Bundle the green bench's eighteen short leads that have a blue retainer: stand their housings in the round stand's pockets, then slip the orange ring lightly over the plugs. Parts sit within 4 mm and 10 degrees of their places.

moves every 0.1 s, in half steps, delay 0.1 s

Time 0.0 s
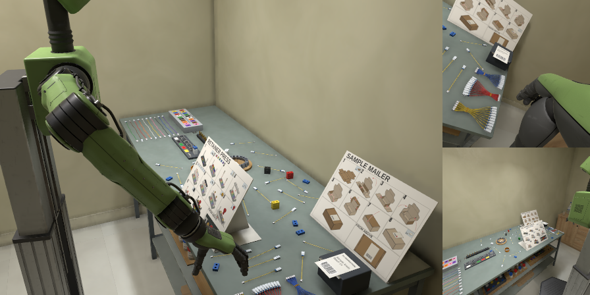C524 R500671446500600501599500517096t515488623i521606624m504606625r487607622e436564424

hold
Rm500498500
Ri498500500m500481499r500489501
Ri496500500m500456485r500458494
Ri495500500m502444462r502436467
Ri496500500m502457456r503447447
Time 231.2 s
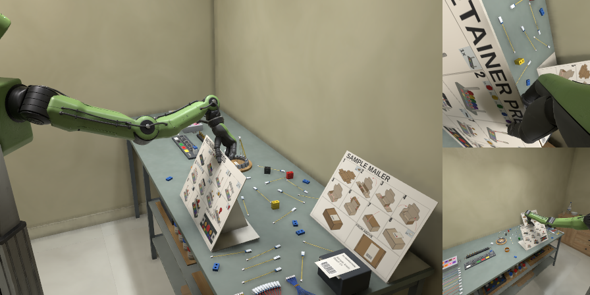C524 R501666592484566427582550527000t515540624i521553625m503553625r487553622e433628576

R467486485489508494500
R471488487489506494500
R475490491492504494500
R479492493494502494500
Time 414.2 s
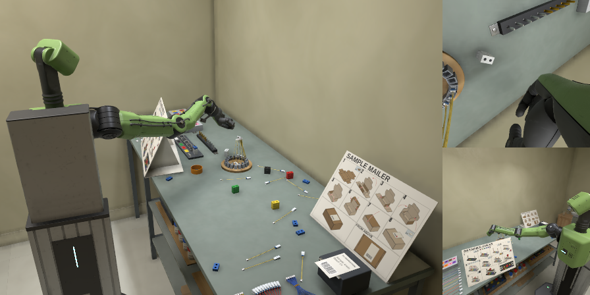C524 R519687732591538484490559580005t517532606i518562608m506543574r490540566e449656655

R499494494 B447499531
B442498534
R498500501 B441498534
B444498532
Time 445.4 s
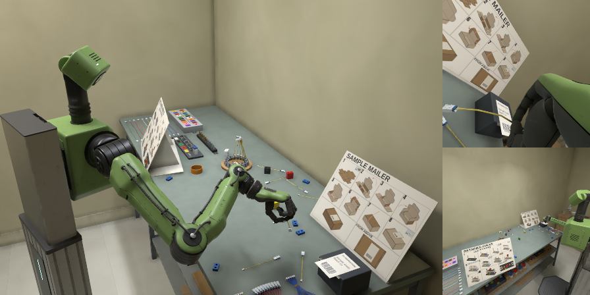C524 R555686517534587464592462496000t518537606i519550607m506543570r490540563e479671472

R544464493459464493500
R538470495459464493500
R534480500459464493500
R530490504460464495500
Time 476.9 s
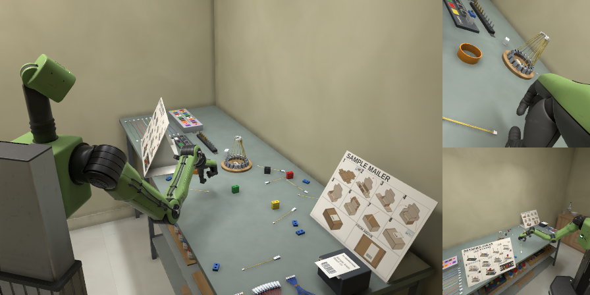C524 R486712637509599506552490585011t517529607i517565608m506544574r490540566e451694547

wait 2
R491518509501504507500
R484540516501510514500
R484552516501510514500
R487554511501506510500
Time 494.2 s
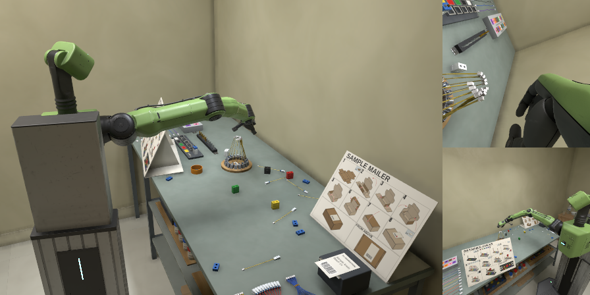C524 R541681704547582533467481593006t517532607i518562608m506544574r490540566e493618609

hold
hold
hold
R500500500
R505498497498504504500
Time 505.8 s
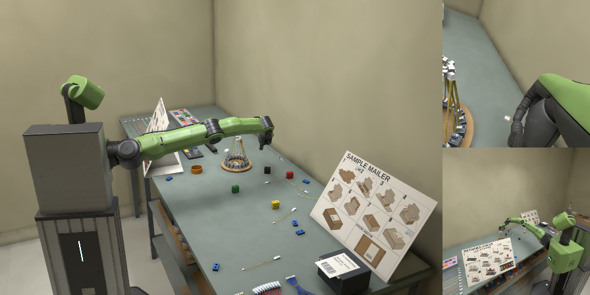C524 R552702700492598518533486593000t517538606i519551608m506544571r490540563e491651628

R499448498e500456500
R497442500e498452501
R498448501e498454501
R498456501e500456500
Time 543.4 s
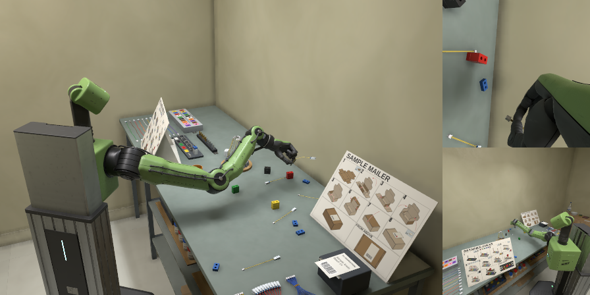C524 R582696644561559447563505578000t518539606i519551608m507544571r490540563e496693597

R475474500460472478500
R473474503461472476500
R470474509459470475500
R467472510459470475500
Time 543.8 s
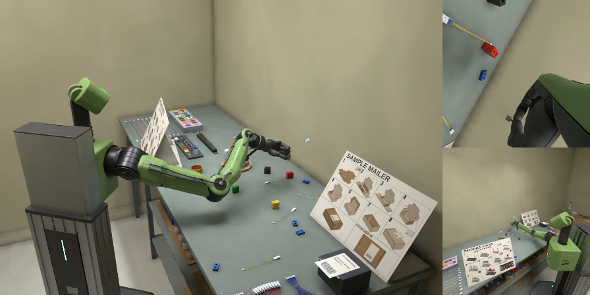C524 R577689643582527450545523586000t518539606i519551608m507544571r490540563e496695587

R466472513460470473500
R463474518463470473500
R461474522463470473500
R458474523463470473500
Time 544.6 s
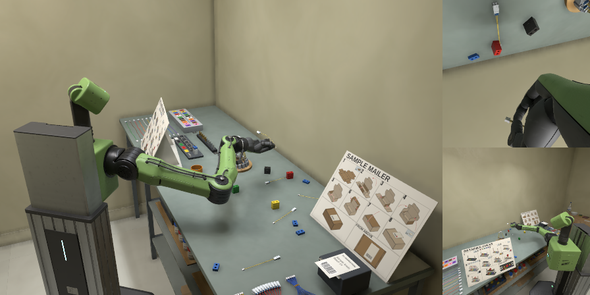C524 R561676653595471493523559578000t517539606i519551608m507544571r490540563e500683569

R452492538462470474500
R452496538462470474500
R456500535461472476500e506404497
R458506534463476480500e506384510
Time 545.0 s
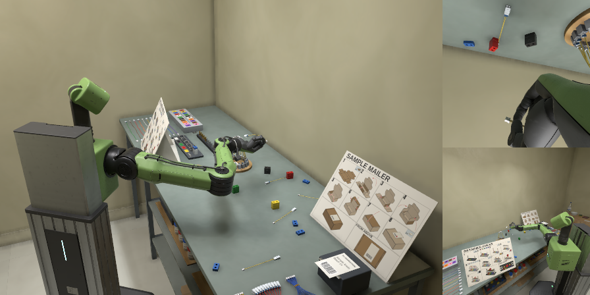C524 R550673662586455525521575562000t517539606i519551608m507544571r490540563e501673565

R457512538461476479500
R454520543460476478500
R451528544455476478500
R447536546453476477500
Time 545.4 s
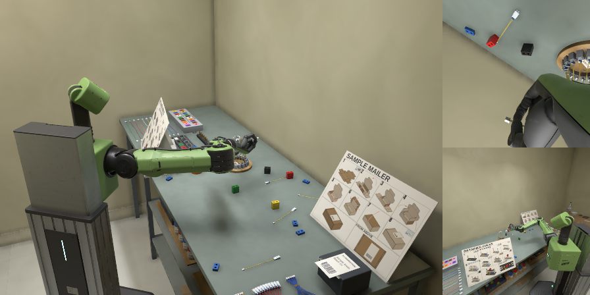C524 R540675671571454553525587543000t517539606i519551608m507544571r490540563e501651570

R447542546454478475500
R447548546456478476500
R451550539461480479500
R458546532468482483500
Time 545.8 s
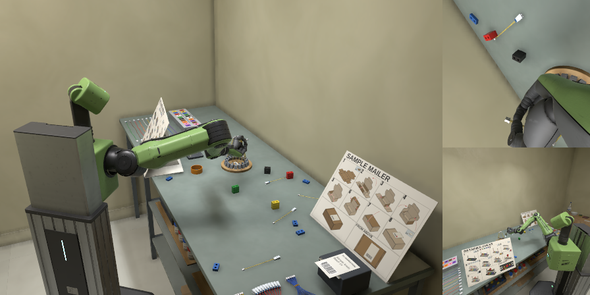C524 R528683682552464577536591518000t517539606i519551608m507544571r490540563e498634586

R473530520481488489500
R489514508
hold
R501500498500500500500
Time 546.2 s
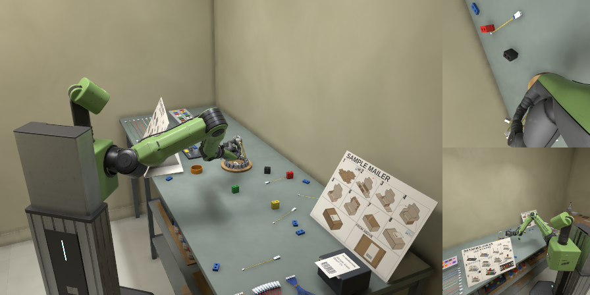C524 R522690687543473586543590507000t517539606i519551608m507544571r490540563e494629596

hold
hold
B497500506
B490500520
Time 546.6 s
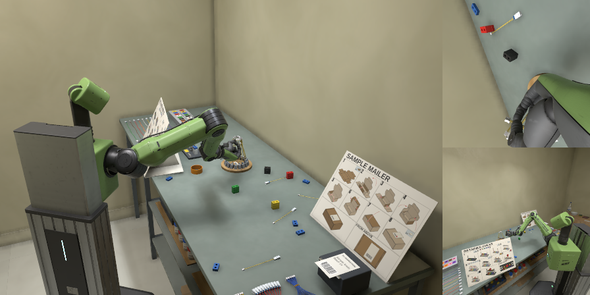C524 R522690686543473586543590507000t517539606i519551608m507544571r490540563e494629596

R497498501 B481499539
B475499553
R496498500 B472499557
B475499551
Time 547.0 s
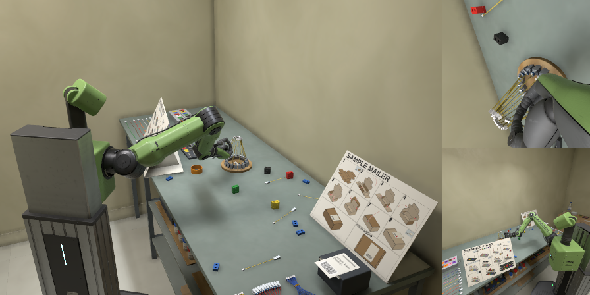C524 R508690694534473590542590511000t517539606i519551608m507544571r490540563e490629602

B481499539
B491500519
R502502501
R504502501
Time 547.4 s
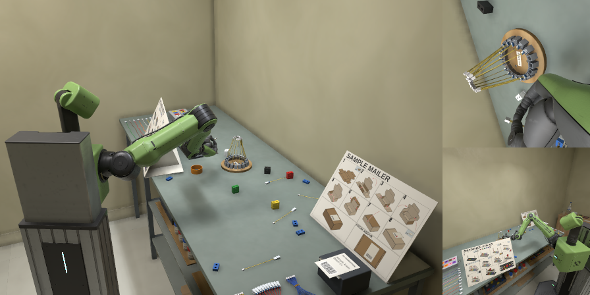C524 R491690701523473593541590516000t517539606i519551608m507544571r490540563e484629608

hold
hold
hold
hold
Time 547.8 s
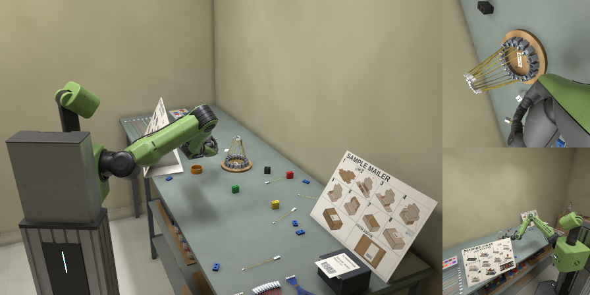C524 R493691701524473593541590515000t517539606i519551608m507544571r490540563e485629607

R502498501498500496500
R505496504496498489500
R508494507491496479500
R511492509488494471500
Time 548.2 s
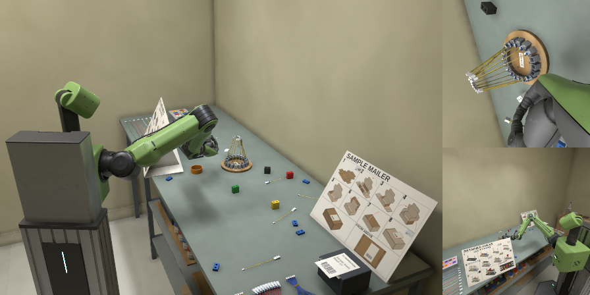C524 R493690701522474594544589515000t517539606i519551608m507544571r490540563e485629607

R515488510486494461500
R518486510483494456500
R519486511481492452500
R521486513478492449500
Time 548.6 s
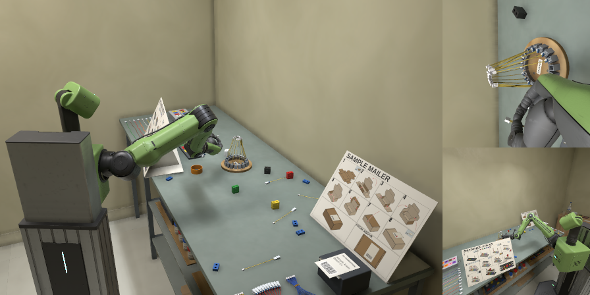C524 R496688703511479597565575509000t517539606i519551608m507544571r490540563e485629608

R521488513478494449500
R521488513478494449500
R522488511475496449500
R522490508475496449500
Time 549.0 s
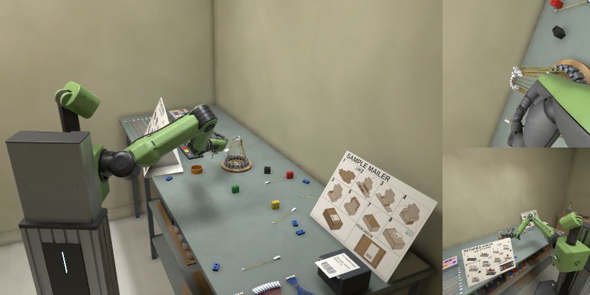C524 R500686706501494600588547502000t517539606i519551608m507544571r490540563e484630608

R521494510475496452500
R518498513477498456500
R515504513480498462500
R511508515482498469500
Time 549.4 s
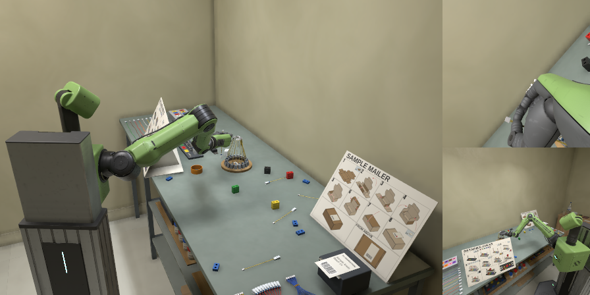C524 R504685708499510600598517500000t517539606i519551608m507544571r490540563e484630610

R508508512487500475500
R505508510492500482500
R502504507494500489500
R500502506
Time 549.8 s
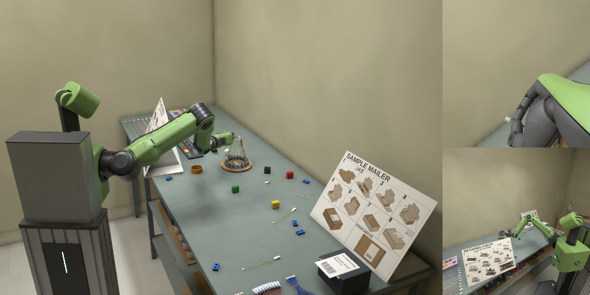C524 R506687711502522598600494500000t517539606i519551608m507544571r490540563e481630614

R502502501498500499500
hold
hold
hold
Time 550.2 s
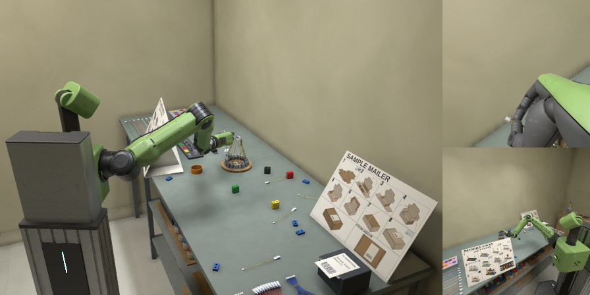C524 R507688712502524597600492500000t517539606i519551608m507544571r490540563e481630615

R496500502498500496500
R493504508495498490500
R488508514495498485500
R487508515494498482500
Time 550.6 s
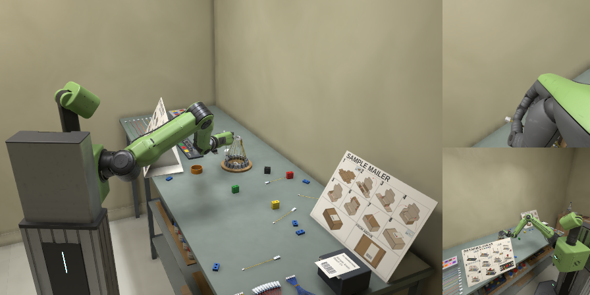C524 R506688712502525597599489501000t517539606i519551608m507544571r490540563e480630616

R485508514493498481500
R487508512493498483500
R488506511495498488500
R491504508498498490500
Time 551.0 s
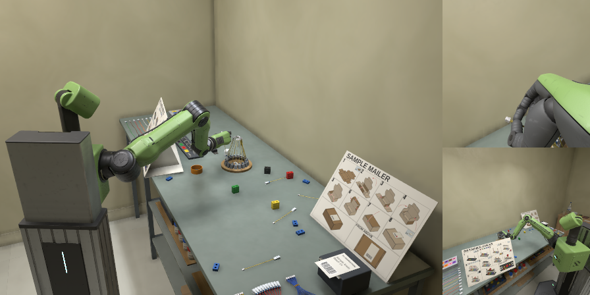C524 R503690715504529595597476503000t517539606i519551608m507544571r490540563e476630623

R493502505
R496502502500500497500
hold
R500500500
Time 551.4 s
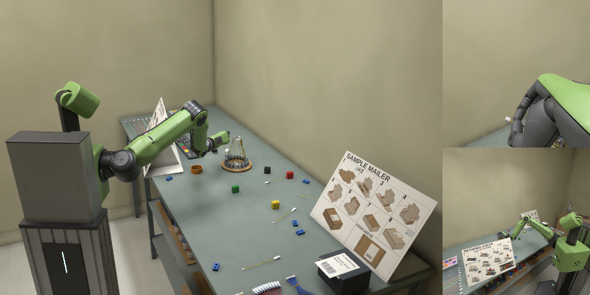C524 R502691717505530595596471504000t517539606i519551608m507544571r490540563e475631625

hold
hold
R505498497503500508500
R511498494508502515500
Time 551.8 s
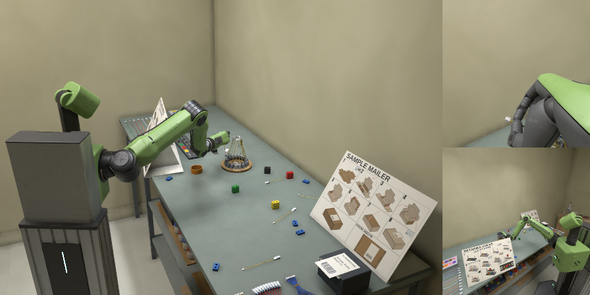C524 R502691717505530595596471504000t517539606i519551608m507544571r490540563e475631625

R519496490516504524500
R525496490519506533500
R527498487522508535500
R526500485521508534500
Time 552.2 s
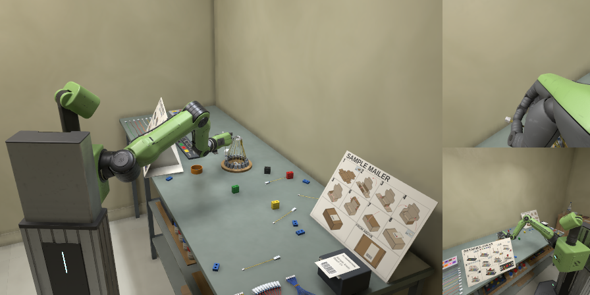C524 R506690715503521598599488499000t517539606i519551608m507544571r490540563e477631622

R519500490516506524500
R512500495508504515500
R504504498
R500506500
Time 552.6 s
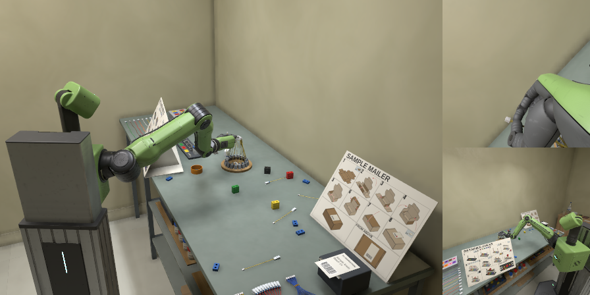C524 R510690713504511599600507495000t517539606i519551608m507544571r490540563e479632620

R497508500500500500500
R498508499
R505506494497502495500
R512504489492502488500
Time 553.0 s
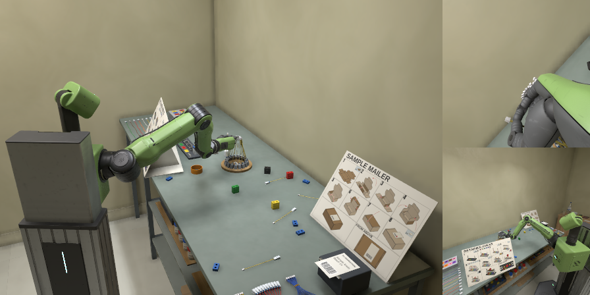C524 R510691713505510599600508494000t517539606i519551608m507544571r490540563e479633621

R508504491490504475500
R500506494489504467500
R494508498490506462500
R493508499491506461500
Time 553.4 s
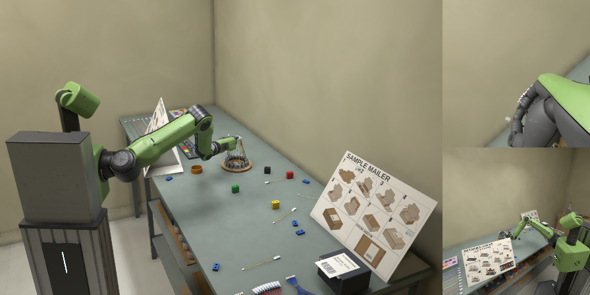C524 R511693711509516598599491492000t517539606i519551608m507544571r490540563e479634622

R493508499493506462500
R492506501494504464500
R492506501496504465500
R492506501496504468500
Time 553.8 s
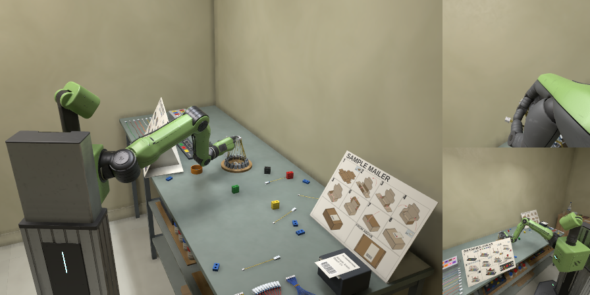C524 R510694711518518597592463489000t517539606i519551608m507544571r490540563e475638629

R494506500494504474500
R496504502492502482500
R499500502495502490500
hold
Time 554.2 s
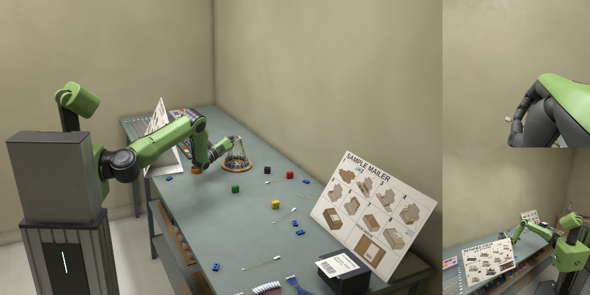C524 R509696711524518595583446489000t517539606i519551608m507544571r490540563e473642633

hold
hold
R500500500500500503500
R500498500503498505500
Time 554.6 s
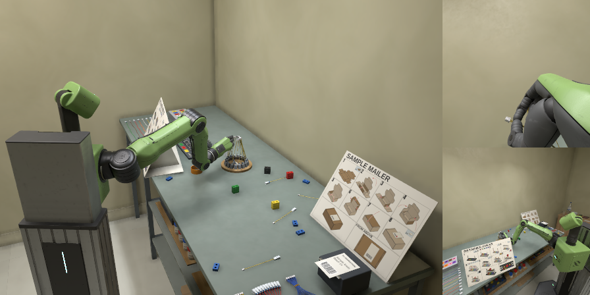C524 R509696711525518595582444489000t517539606i519551608m507544571r490540563e472642633

R501496498505498512500
R504496498506498518500
R505496497505496525500
R507494498506496529500
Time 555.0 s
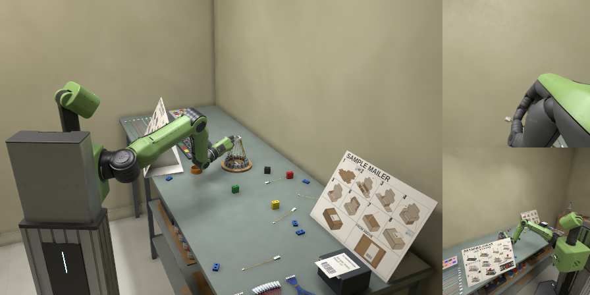C524 R510695711522517596587452489000t517539606i519551608m507544571r490540563e473640632

R508492499507496532500
R507492501507494535500
R504492501507494538500
R504492501507494538500
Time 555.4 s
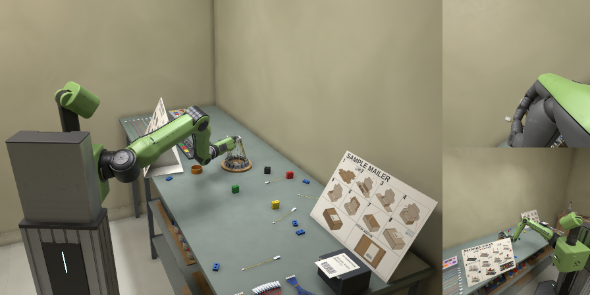C524 R511694711515517597596474490000t517539606i519551608m507544571r490540563e476637626

R502494504508494533500
R498494506509496529500
R495490506507496522500
R490488505505496515500
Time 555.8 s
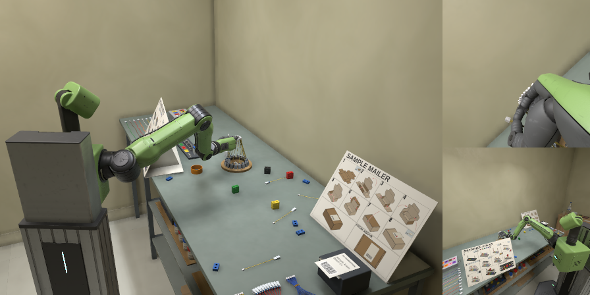C524 R511692712507513599600499493000t517539606i519551608m507544571r490540563e479634621

R490484505503498505500
R488486505498498496500
R485490508492496485500
R481494510486494480500
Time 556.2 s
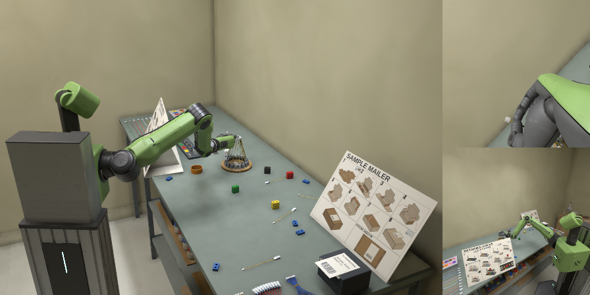C524 R509689713504512599600505495000t517539606i519551608m507544571r490540563e479632620

R475500513481492473500
R473502513479492469500
R473506513478492468500
R474504512478492470500
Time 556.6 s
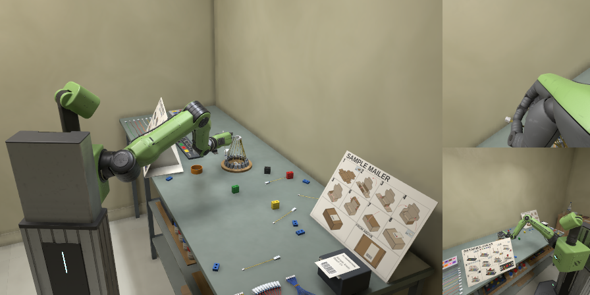C524 R504690715502524597599486501000t517539606i519551608m507544571r490540563e477630622

R478504510483492477500
R483502507489494482500
R490502505492496488500
R495500503
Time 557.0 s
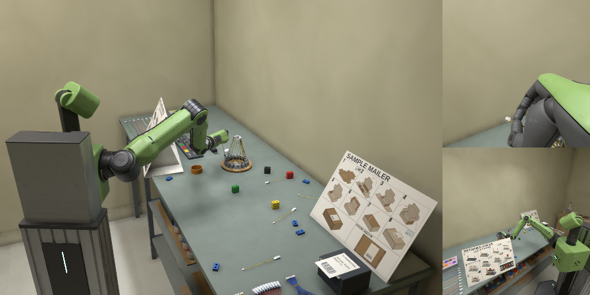C524 R500691717503536593595469509000t517539606i519551608m507544571r490540563e474629624

R499500502500500497500
hold
R500500500500500500500
hold
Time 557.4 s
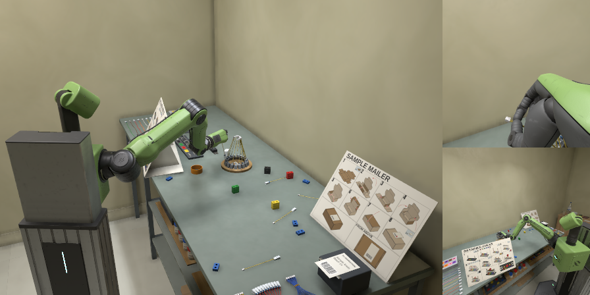C524 R499691718504537593594466510000t517539606i519551608m507544571r490540563e474629625

hold
R504500498503502505500
R510498495508502512500
R518498492513504522500
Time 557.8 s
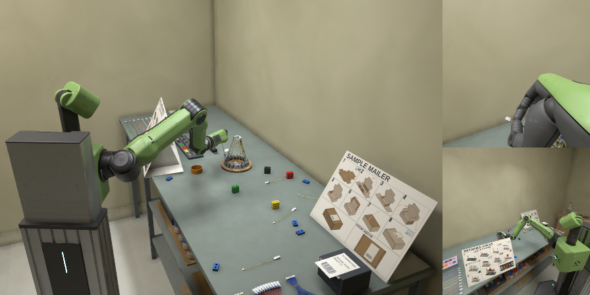C524 R500691718503536593594468509000t517539606i519551608m507544571r490540563e474629624

R523498488518506528500
R527498487519508533500
R530498486521510534500
R527498487522510532500
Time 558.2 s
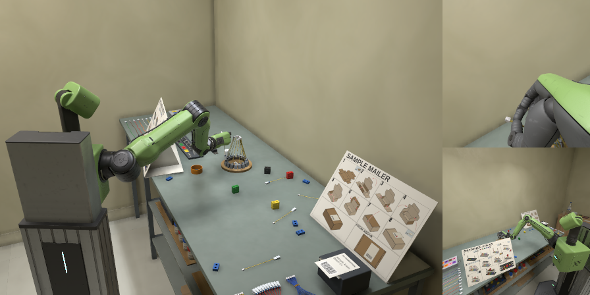C524 R504690715502526597599486502000t517539606i519551608m507544571r490540563e477630622

R523500488519508527500
R516502490513506519500
R511502494508504512500
R503504497
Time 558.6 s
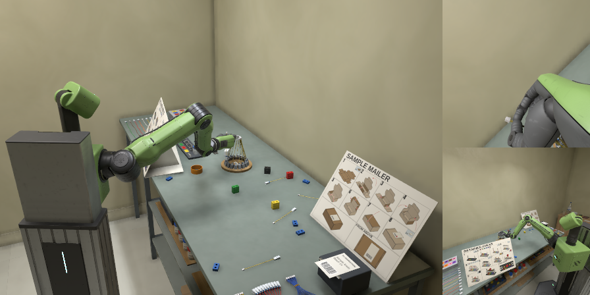C524 R509690713503514599600505496000t517539606i519551608m507544571r490540563e479632619

R500508500
R497510500
R500508500497500500500
R507506495494500495500
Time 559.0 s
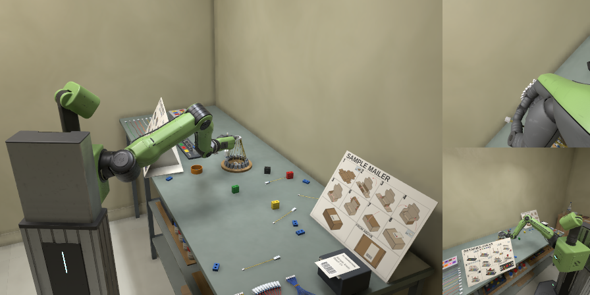C524 R510691713504511599600508495000t517539606i519551608m507544571r490540563e479632620

R513502491492502488500
R509502489491504477500
R500504494490506465500
R494508498490506460500
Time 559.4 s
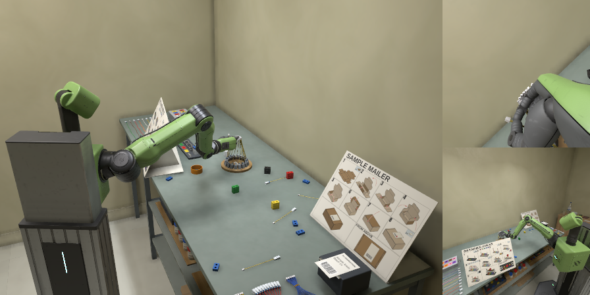C524 R512692711506516598600499494000t517539606i519551608m507544571r490540563e480633619

R493508499491506461500
R490508499493504462500
R490508499494504464500
R492506501495504466500
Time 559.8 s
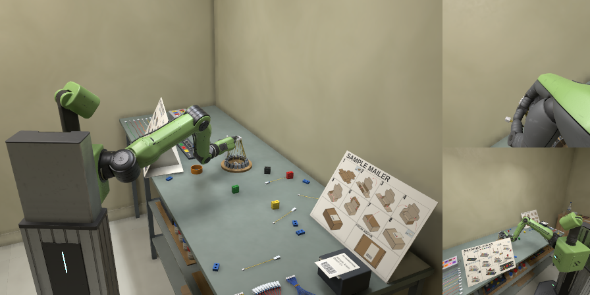C524 R510694711516519597595470491000t517539606i519551608m507544571r490540563e476636626

R492506501496504468500
R494504500495504472500
R496504502496504478500
R497502500496502486500
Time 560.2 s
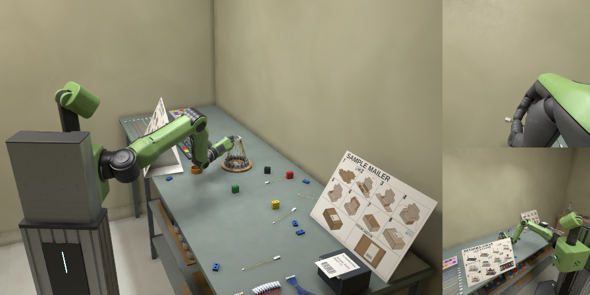C524 R509695711523519595585448489000t517539606i519551608m507544571r490540563e473641632

hold
hold
hold
hold
Rt500501500
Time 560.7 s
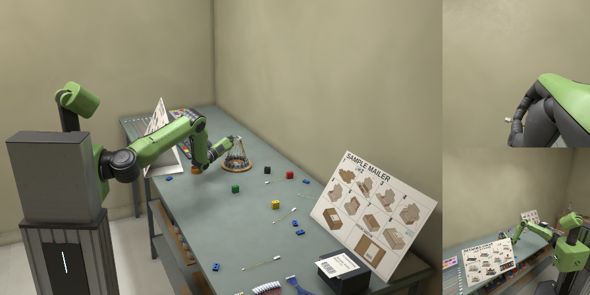C524 R509696711526519595581443489000t517539606i519551608m507544571r490540563e472642633

Rt500499500i500499500
Rt500498500i500502500
Rt500497500i500503500
Rt500495500i499507500
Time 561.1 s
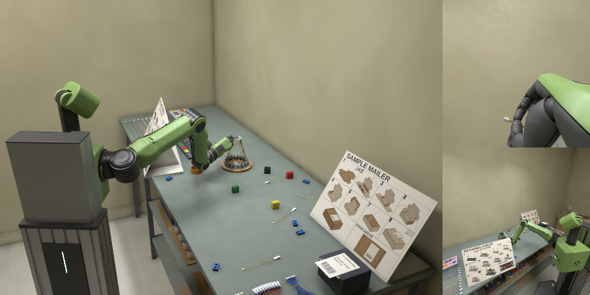C524 R509696711526519595581443489000t517538606i519552608m507544570r490540563e472642633

Rt500494501i499510500m500500502r500500502
Rt500496500
Rm500500502r500500502
Rm500500502r500500502
